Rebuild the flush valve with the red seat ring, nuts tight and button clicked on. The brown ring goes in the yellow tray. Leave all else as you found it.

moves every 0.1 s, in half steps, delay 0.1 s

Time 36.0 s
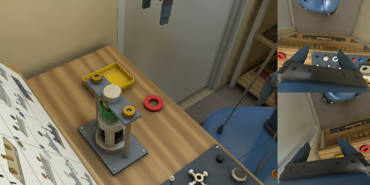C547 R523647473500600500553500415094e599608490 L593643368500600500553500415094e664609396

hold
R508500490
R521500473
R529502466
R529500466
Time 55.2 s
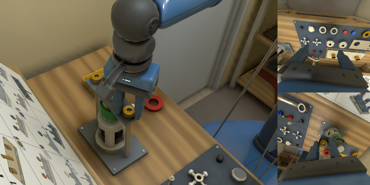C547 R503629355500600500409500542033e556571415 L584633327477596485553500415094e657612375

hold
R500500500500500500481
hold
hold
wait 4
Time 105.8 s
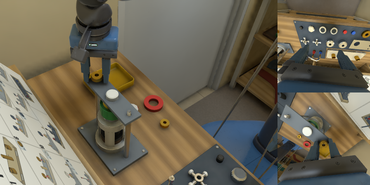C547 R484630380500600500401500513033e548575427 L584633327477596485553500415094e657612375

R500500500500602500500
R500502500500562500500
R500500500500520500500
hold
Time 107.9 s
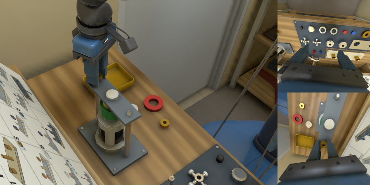C547 R484629380500600500464500407024e548575428 L584633327477596485553500415094e657612375

R500502500500390500500
R501502502500392500500
R501502502500392500500
R501502502500390500500
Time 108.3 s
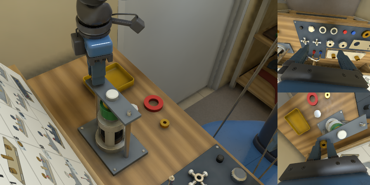C547 R484629380500600500545500410023e548575428 L584633327477596485553500415094e657612375

R501502502500390500500
R501502502500392500500
R501502502500392500500
R501502502500392500500
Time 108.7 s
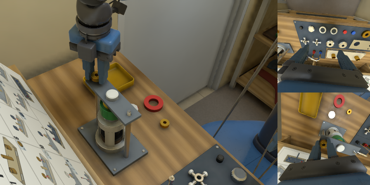C547 R484629380500600500596500473023e548575428 L584633327477596485553500415094e657612375

R501502502500392500500
R499502503500390500500
R499502503500390500500
R498502501500390500500
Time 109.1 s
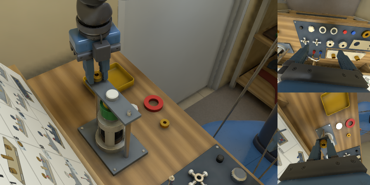C547 R484629380500600500584500554023e548575428 L584633327477596485553500415094e657612375

R498502501500392500500
R498502501500392500500
R498502501500392500500
R498502501500392500500
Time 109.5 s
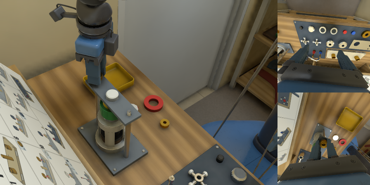C547 R484629380500600500517500599023e548575428 L584633327477596485553500415094e657612375

R498502501500398500510
R498502501500436500500
hold
hold
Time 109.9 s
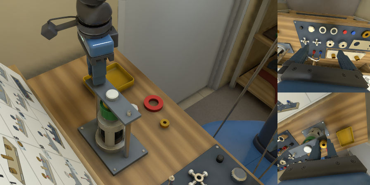C547 R484629380500600500459500591027e548575428 L584633327477596485553500415094e657612375

R500502500
hold
R502500499501508502500
R502500499501546502500
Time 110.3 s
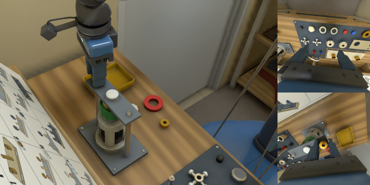C547 R484630380500600500460500591033e548575428 L583633327477596485553500415094e657612375

R500500500500586500500
R500500500500604500500
R500500500500608500500
R500500500500610500500
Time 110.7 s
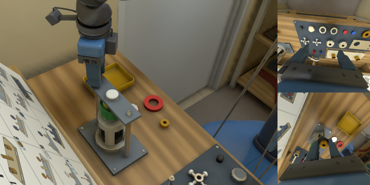C547 R484629380500600500523500597033e548575427 L584633327477596485553500415094e657612375

R501500502500610500500
R501500502500608500500
R500502500500608500500
R500502500500608500500
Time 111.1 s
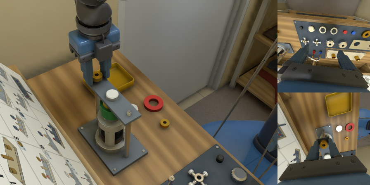C547 R484629380500600500588500548033e548575428 L584633327477596485553500415094e657612375

R500500500500608500500
R500500500500610500500
R500500500500610500500
R500500500500608500500
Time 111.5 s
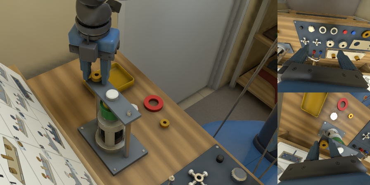C547 R484629380500600500594500466033e548575428 L584633327477596485553500415094e657612375

R501500502500608500500
R501500502500608500500
R500502500500608500500
R500500500500608500500
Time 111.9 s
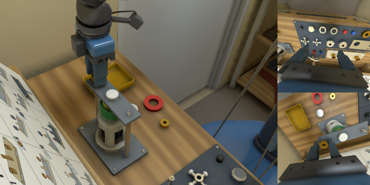C547 R484629380500600500539500408033e548575428 L584633327477596485553500415094e657612375

R502500499500610500500
R502500499500610500500
R500502500500608500500
R500500500500608500500
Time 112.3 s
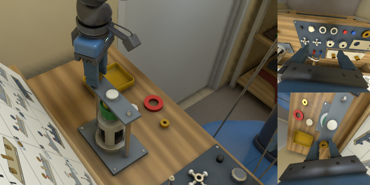C547 R484629380500600500457500410033e548575428 L584633327477596485553500415094e657612375

R501500502500608500500
R500500500500608500500
R500502500500610500500
R500500500500610500500
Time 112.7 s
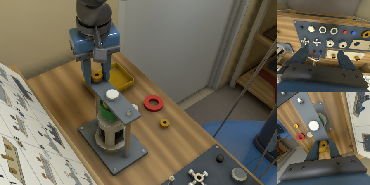C547 R484629380500600500404500471033e548575427 L584633327477596485553500415094e657612375

R501500502500608500500
R500500500500608500500
R500502500500602500500
R500500500501562502500
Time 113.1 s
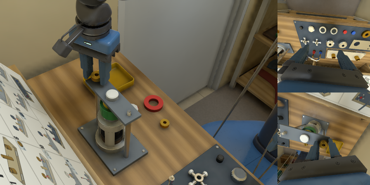C547 R484629380500600500414500551033e548575428 L584633327477596485553500415094e657612375

R501500502501520502500
hold
R500500500500500500481
R500500500
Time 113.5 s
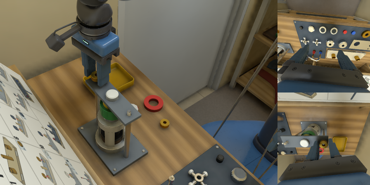C547 R484629380500600500425500566033e548575428 L584633327477596485553500415094e657612375

hold
hold
hold
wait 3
R500500500500454500500
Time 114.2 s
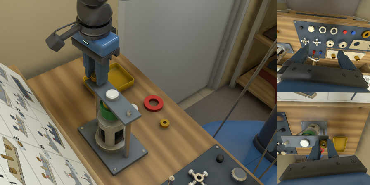C547 R484629380500600500425500566025e548575428 L584633327477596485553500415094e657612375

R500500500500408500500
R500502500500394500500
R500502500500392500500
R500502500500390500500
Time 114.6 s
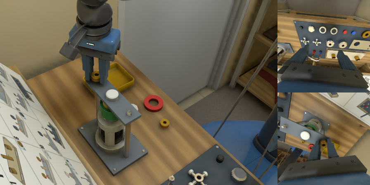C547 R484629380500600500401500517025e548575428 L584633327477596485553500415094e657612375

R500502500500392500500
R500502500500392500500
R500502500500390500500
R500502500500392500500
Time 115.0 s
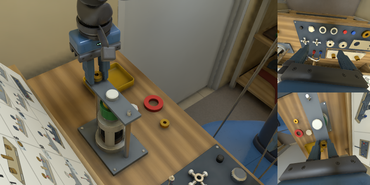C547 R484629380500600500421500438025e548575428 L584633327477596485553500415094e657612375

R500502500500392500500
R500502500500392500500
R500502500500392500500
R500502500500392500500
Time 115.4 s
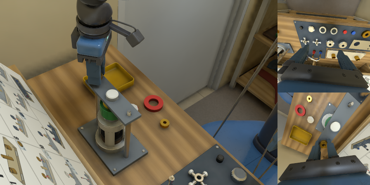C547 R484629380500600500493500400025e548575428 L584633327477596485553500415094e657612375

R500502500500390500500
R500502500500392500500
R500502500500392500500
R500502500500392500500
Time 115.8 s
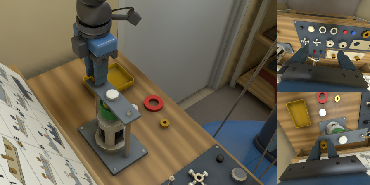C547 R484629380500600500569500428025e548575428 L584633327477596485553500415094e657612375

R500502500500392500500
R500502500500392500500
R500502500500390500500
R500502500500390500500
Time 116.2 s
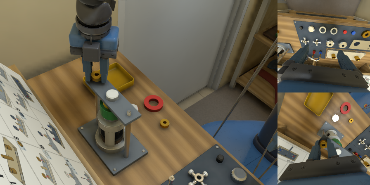C547 R484629380500600500600500502025e548575427 L584633327477596485553500415094e657612375

R500502500500392500500
R500502500500392500500
R500502500500392500500
R500502500500392500500
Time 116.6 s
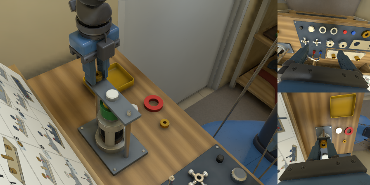C547 R484629380500600500565500576025e548574427 L584633327477596485553500415094e657612375

R501502502500400500500
R501498502500438500500
R500494500500478500500
hold
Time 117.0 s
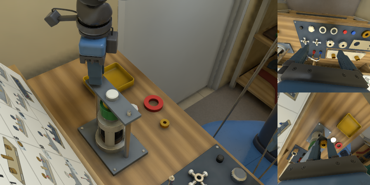C547 R484629380500600500503500600025e548575427 L584633327477596485553500415094e657612375

R500496500
hold
hold
R501486502
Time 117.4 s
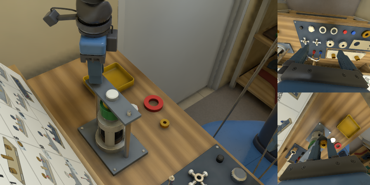C547 R484628380500600500501500600025e548575427 L584633327477596485553500415094e657612375

R502470503500502500500
R514462515500510500500
R527466528500518500500
R540490546500526500500
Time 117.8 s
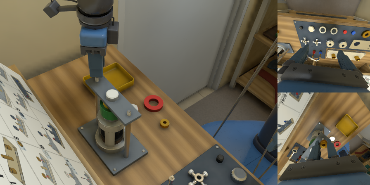C547 R486623381500600500505500600025e549576428 L583633327477596485553500415094e657612375

R550516559500530500500
R548542560499532498500
R542560554501534497500
R533574546502534499500
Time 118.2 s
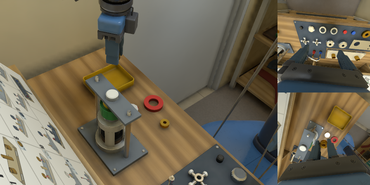C547 R495625393500600499526501596025e558589437 L584633327477596485553500415094e657612375

R522580536500534500500
R512584528500534500500
R508588521500534500500
R503590517500534500500
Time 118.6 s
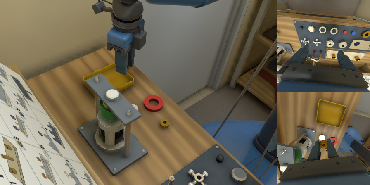C547 R501642401500600500551500586025e566598444 L584633327477596485553500415094e657612375

R500590512500534500500
R497588507501532502500
R497582502501530502500
R497566499498522501500
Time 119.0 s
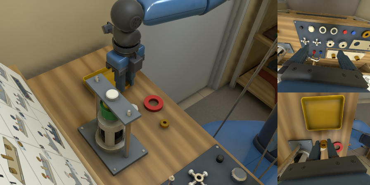C547 R501663404501600500572499570025e568599446 L584633327477596485553500415094e657612375

R498548501498510501500
R500532500
R500522500500502500519
R500512500
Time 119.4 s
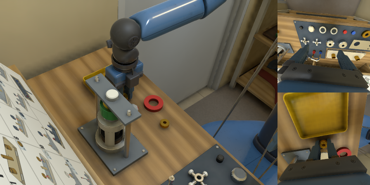C547 R500674404500600500579500562025e566598446 L584633327477596485553500415094e657612375

hold
hold
hold
hold
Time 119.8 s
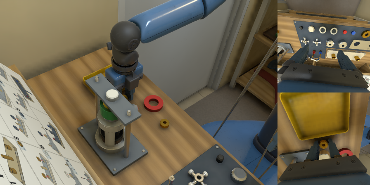C547 R500676404500600500579500561040e566598445 L584633327477596485553500415094e657612375

hold
hold
R502480499
R502456499
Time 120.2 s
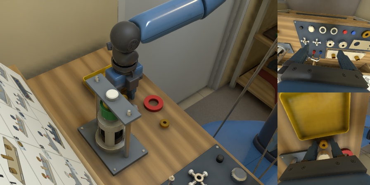C547 R500675404501600500579500561044e566598445 L584633327477596485553500415094e657612375

R508434498
R513418494500498500514
R519410489
R519408481
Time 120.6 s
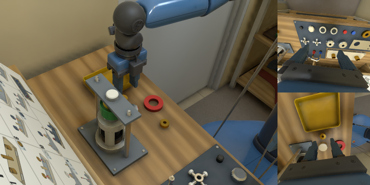C547 R502659403500600500579500562044e569600447 L584633327477596485553500415094e657612375

R514408473
R510408466
R503412456
R497420445
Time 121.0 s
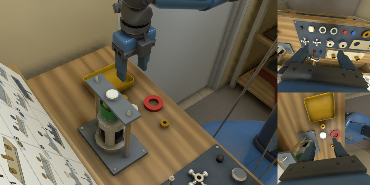C547 R505639396500600500578500562058e568599444 L584633327477596485553500415094e657612375

R487430436
R477442427
R468460421
R462480418
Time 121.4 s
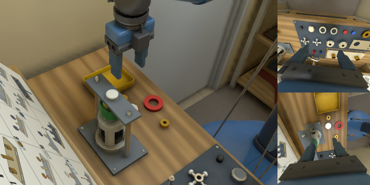C547 R501624381500600500578500562058e561589433 L584633327477596485553500415094e657612375

R464506433
R471526452
R483538475
R493538492
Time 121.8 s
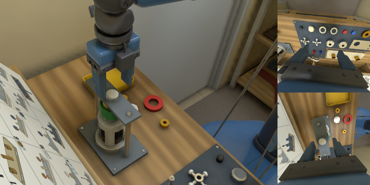C547 R494626368501600500578499562058e553575422 L583633327477596485553500415094e657612375

R500534500
R501524502
R501514502
hold
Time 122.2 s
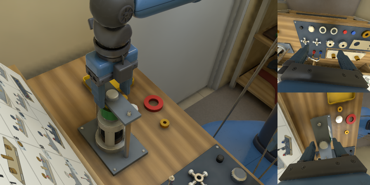C547 R494632368501600500578500562058e553574422 L584633327477596485553500415094e657612375

hold
R500502500500500500474
hold
hold
R501500502
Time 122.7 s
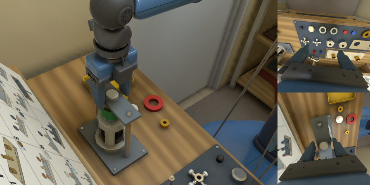C547 R494633368500600500578500562051e553574422 L584633327477596485553500415094e657612375

hold
hold
hold
hold
R500484500
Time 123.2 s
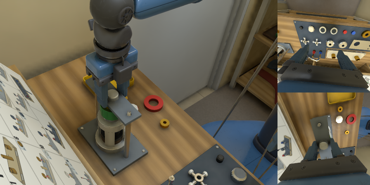C547 R494633368500600500578500562043e553574422 L584633327477596485553500415094e657612375

R500466500500502500500
R504448500500506500500
R515436498500514500500
R535444495500524500500
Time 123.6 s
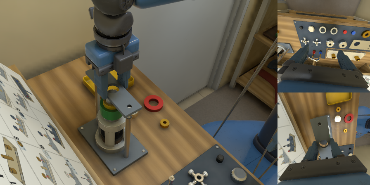C547 R494624368500600500581500559043e553574422 L583633327477596485553500415094e657612375

R552466494500530500500
R563494492502534499500
R566518493502534499500
R561534493500534500500
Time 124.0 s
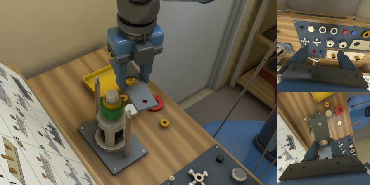C547 R506618366500600500592500538043e558580422 L584633327477596485553500415094e657612375

R557542493500534500500
R551548495500534500500
R548554494499534498500
R542558496499536498500
